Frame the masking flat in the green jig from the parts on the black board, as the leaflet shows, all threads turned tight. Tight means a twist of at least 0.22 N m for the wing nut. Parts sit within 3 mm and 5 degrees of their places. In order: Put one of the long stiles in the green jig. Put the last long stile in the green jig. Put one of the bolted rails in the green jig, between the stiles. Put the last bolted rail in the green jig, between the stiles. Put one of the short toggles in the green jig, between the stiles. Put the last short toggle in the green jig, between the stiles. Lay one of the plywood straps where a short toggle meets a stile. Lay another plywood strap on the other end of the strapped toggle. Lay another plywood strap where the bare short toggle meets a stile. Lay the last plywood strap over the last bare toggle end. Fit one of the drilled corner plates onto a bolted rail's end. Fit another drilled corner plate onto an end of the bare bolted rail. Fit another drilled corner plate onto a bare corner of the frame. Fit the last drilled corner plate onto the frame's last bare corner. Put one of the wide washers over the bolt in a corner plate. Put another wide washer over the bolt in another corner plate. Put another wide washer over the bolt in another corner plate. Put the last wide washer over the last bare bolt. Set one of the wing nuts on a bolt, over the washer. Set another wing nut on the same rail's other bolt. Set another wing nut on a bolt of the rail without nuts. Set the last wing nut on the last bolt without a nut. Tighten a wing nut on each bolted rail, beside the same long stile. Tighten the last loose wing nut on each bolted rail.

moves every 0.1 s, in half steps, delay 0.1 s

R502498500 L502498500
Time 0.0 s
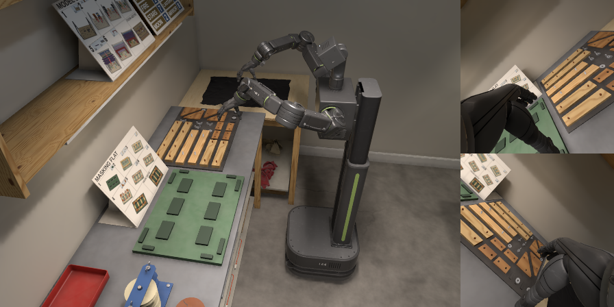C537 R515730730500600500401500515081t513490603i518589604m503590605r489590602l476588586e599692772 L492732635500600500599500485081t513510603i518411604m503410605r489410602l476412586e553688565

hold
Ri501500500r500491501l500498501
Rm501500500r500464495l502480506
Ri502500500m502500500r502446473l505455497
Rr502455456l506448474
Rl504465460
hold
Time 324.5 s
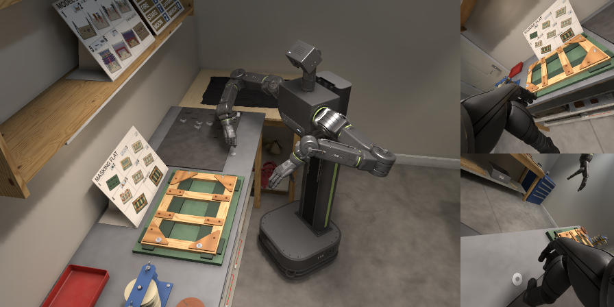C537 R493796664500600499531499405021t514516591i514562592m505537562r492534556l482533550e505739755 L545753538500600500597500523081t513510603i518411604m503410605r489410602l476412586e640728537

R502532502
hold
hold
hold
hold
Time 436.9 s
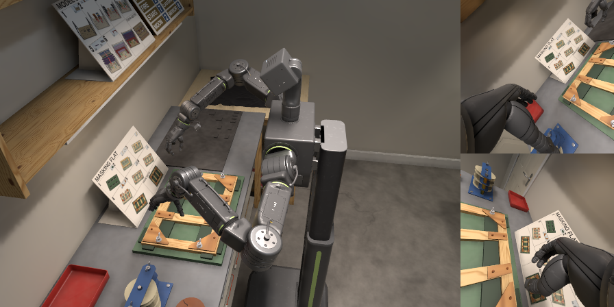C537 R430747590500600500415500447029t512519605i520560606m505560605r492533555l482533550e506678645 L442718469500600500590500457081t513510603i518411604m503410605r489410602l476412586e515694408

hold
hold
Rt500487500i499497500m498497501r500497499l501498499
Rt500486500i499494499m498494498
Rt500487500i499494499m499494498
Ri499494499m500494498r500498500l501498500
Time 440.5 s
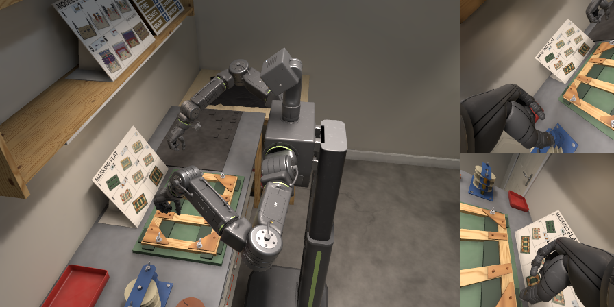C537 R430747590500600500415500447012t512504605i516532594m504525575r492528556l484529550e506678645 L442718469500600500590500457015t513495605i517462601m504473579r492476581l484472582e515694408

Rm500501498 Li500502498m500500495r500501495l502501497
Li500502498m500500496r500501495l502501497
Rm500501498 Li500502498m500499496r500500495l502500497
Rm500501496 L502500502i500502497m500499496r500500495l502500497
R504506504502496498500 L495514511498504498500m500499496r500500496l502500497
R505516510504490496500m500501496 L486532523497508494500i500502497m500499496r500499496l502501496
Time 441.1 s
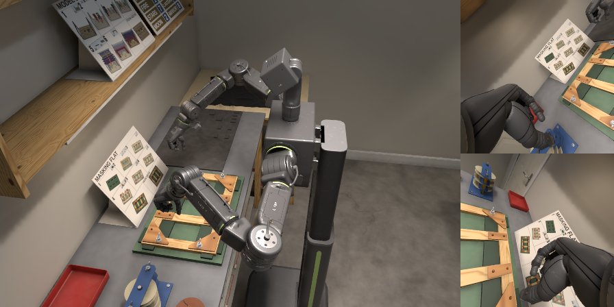C537 R430747590500600500415500447013t512504605i516532594m504526571r492528556l484529550e506678645 L442718469500600500590500457013t513496605i517466597m504473570r493478571l484475575e515694408

R506530516505480491500m500501496 L470558541495514490500m500498496r500499496l502501496e451432515
R508542523509472489500m500502496 L457580557493520489500i500501498m500498497r500499496l502501496e421420534
R509554531513464485500m500502497 L447598572491526487500r500499496l502500496e396430549
R512564537516458482500 L444606580490528485500r500499496l502500496e378454565
R514572539518454482500 L442610582490528485500r500498496l502500496e373488573
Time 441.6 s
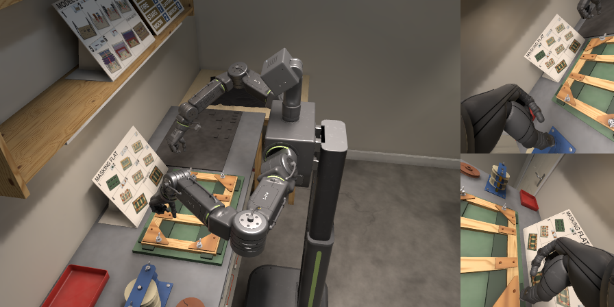C537 R431753593506600505424507436014t512504605i516532594m504528565r492528556l484529550e504683645 L436730476507600495585492448013t513496605i517468594m504471564r493477565l485476570e504682412

R516574541520452484500 L444612582491528487500r499498497l502500496e375514581
R518578540521454486500 L444614582491530487500r499498497l502500496
R518578538521456486500 L446614582491530487500r499498497l501499496
R516580535519460490500 L446614582489528487500r500498497
R513582529517466492500 L446614580489528489500l501499496
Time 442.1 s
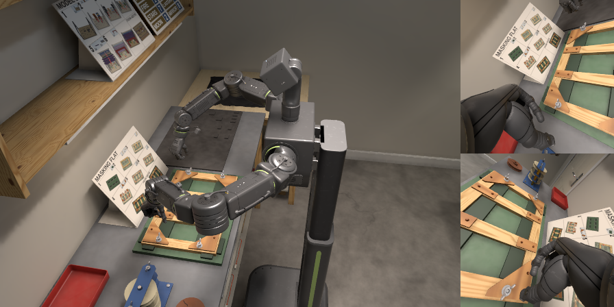C537 R434769602513597522450525417014t512504605i516532594m504529564r492528556l484529550e500692642 L424753492516597485571478433014t513496605i517468594m504471564r492474559l485476564e479682429

R510582519512476495500 L449616575489526491500r500499499l501499496
R509576511508486497500e479538474 L454620567489524493500l501499496
R507564505e484534478 L469622547491518495500l501499496
R504552502 L483616530l501499496
R502536500 L493594513l501499496
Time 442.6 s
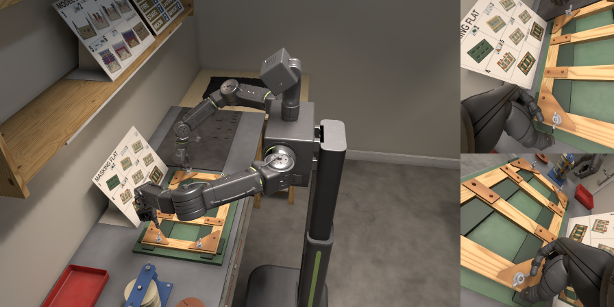C537 R435785606513594531465534413014t512504605i516532594m504529564r492528556l484529550e496700637 L414777506521594474556466424014t513496605i517468594m504471564r493472556l485475559e463694452

R504526498 L500568504l500499497
R504514498 L502538500l500499497
Ll500498497
Ll500498497
L502500500l500498497
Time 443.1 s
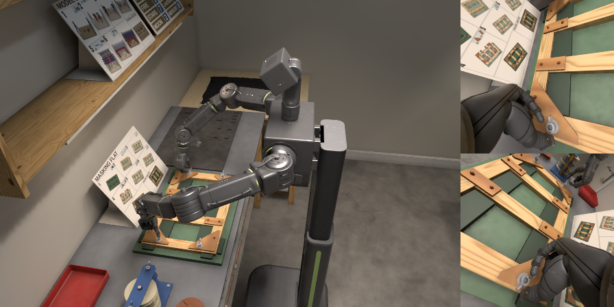C537 R435791606513594532465534413014t512504605i516532594m504529564r492528556l484529550e495704636 L413791508520594472554466423014t513496605i517468594m504471564r493472556l484473554e462703458

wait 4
L502498498
hold
hold
hold
R500514500500504500500 L506500495
R496528500500512500500 L509502491498502500500e500496500
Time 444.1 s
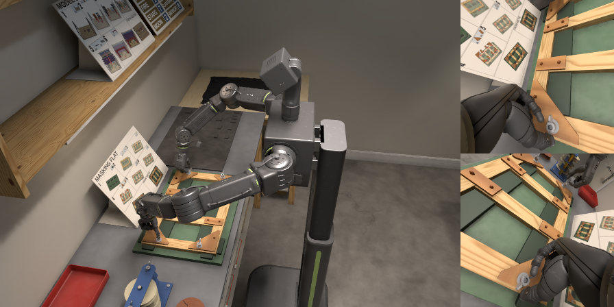C537 R435791606512594532465534413014t512504605i516532594m504529564r492528556l484529550e495704636 L412791508520594472555466424014t513496605i517468594m504471564r493472556l483471551e462703458

R492528503500534500500 L509514493498504500500e499504506
R491518507502562500500 L508522497500512500500
R487506513502594500500e491482495 L510522503500534500500
R486502520500620500500t501501500e496478500 L515512505500558500500
R488500525500636500500t503501499i500500499e503486506 L521504506500590500500
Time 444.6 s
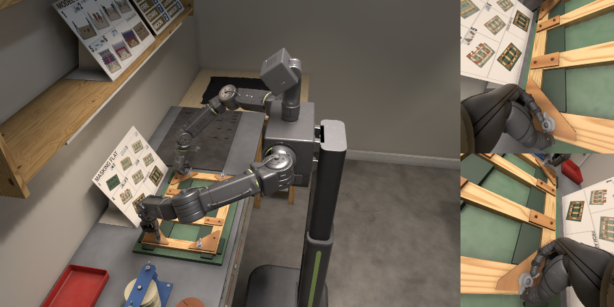C537 R433795607524594526436535432014t511504605i516532594m504529564r492528556l484529550e494705634 L413794507517594470546466418013t513496605i517468593m504471564r493472556l483471551e462704458

R493500529500644502500t503500500e509498511 L529502505500614500500i500499502
R499498530500646502500t504499500i500499499e509504511 L532502503500632500500i500499503
R505498530500646502500t503500500e507502507 L536502498500638500500
R511498527500648502500t502500500i499497499e502500502 L533500493502640500500i500496504
R515498525500648502500e500500498 L533500487502640498500i501494504
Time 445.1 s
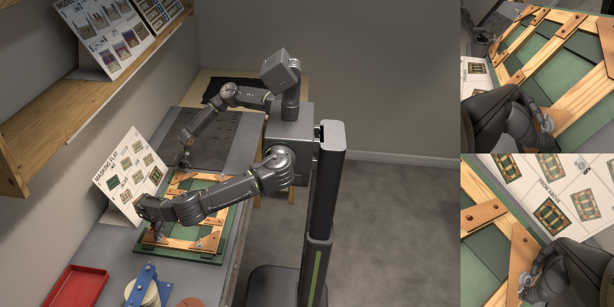C537 R433795612535593493408536518015t514504604i517533594m504529564r492528556l484529550e496703637 L417794507489594467472465411012t513496605i517471593m504471564r493472556l483471551e462709460

R520496522502648502500e493504493 L530500483500640498500i501491505
R526496518502648502500e493506491 L528500477500638498500i501492504
R529496511502646500500e491508487 L522500478500622500500i501493503
R531498505502644500500e490510485 L514500480500594500500i501495502
R528498501500626500500e488512485 L505498491500536500500i500502498
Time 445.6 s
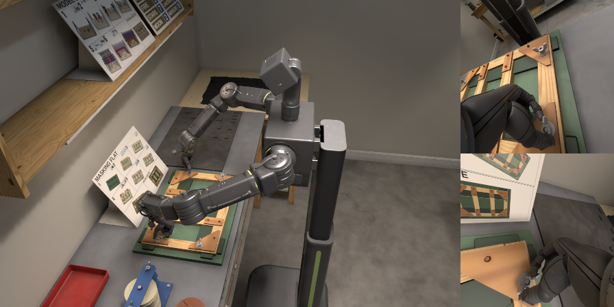C537 R436795616511594467468535588015t513503604i516531594m504529564r492528556l484529550e496703637 L421795505467594490411466470015t513495605i517464596m504471564r493472556l483471551e462710462

R522498498502598500500 L500498502498476498500i499507496
R510498499500540498500 L493492513500418500500i499509494
R498496498500480498500t499502500i500501500 L488486519500380500500i498509494e501498494
R484492498500420498500t499504500i501502500 L482482520500360500500i500509494e501490488
R478486496500380500500t498505500i501503500 L478480516500350500500i501506496e499484486
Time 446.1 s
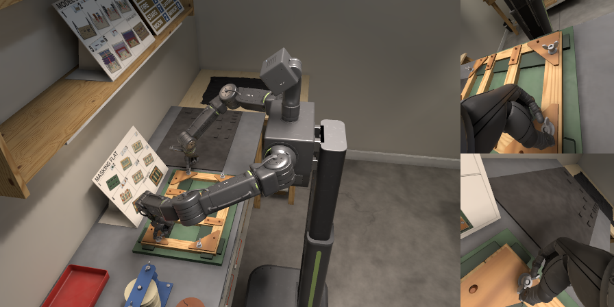C537 R438795616498594466504534594014t513503604i516531594m504529564r492528556l484529550e495704635 L420794506472594479425465443012t513495605i516471592m504471564r493472556l483471551e462710461

R475484490500360500500t499502500i501501500 L473480511500346500500i500500501e504482480
R477480486500352500500t500499500 L473480507502346502500i500495504e502476480
R478480480500348500500i500499500 L472484499502346502500i500494504e500474482
R483480476498348500500i500499500 L473488493502346502500e497470488
R487484473498348502500 L475494486502348502500i500498501e495466494
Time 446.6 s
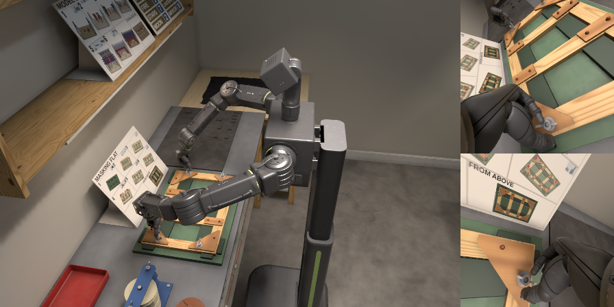C537 R433792614529594480424535555013t512505604i517533594m504529564r492528556l484529550e496701637 L415790507505593465514464408013t513496605i517470593m504471564r493472556l483471551e462705458

R493488471498348502500 L478496482502348502500e494466501
R499494470498348502500 L484498478502348502500e498476498
R507496469498348502500 L487496473502348502500e500488496
R513498471498348502500 L493498471500346502500e500492500
R519498472498346502500 L499498470500352502500e498494504
